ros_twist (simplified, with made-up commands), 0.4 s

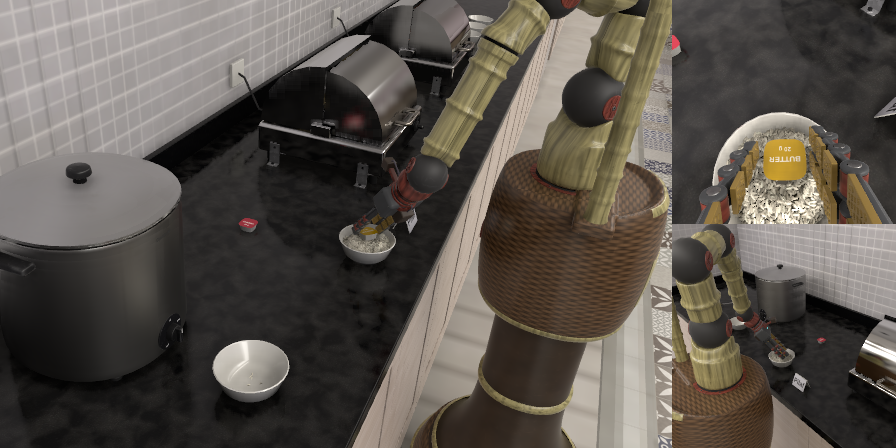R 448 175 84, 49 -37 -79, -61 -79 -1, 50. Camera 92 1475 887, 27 -81 -51, -93 -36 7

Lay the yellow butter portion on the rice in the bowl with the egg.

twist: {linear: {x: -0.031, y: 0.016, z: 0.118}, angular: {x: 0.00, y: 0.00, z: 0.00}}
gripper: {position: 0.050}
